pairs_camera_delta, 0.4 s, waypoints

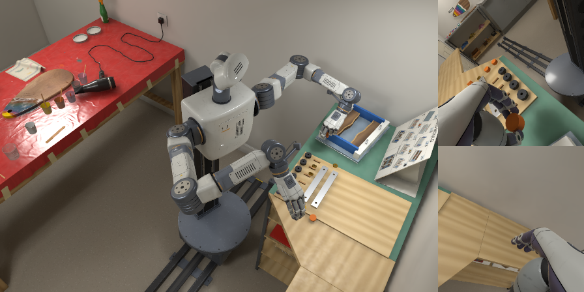R 255 203 1352, -1 67 74, 61 59 -53, 96, tips 15 -12 123, 21 106 124, 4 106 125, -13 107 122, -28 104 102. L 531 -60 1865, -1 67 74, 73 -50 46, 23, tips 16 -28 124, 24 -66 126, 6 -66 125, -10 -42 56, -22 -42 51. Base. Camera 2296, 1 -67 -74

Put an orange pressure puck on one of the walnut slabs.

R: position x=+0 y=+0 z=+0 | L: position x=+74 y=-57 z=+59 rotation rx=+0.8 ry=-7.8 rz=-8.6 grip=-14 thumb thumb_x=+2 thumb_y=-12 thumb_z=-3 index index_x=-1 index_y=+8 index_z=-2 middle middle_x=+0 middle_y=+4 middle_z=-1 ring ring_x=+0 ring_y=+0 ring_z=+0 little little_x=+1 little_y=+1 little_z=+1 | base forward=+0 left=+1 turn_left=+0.0
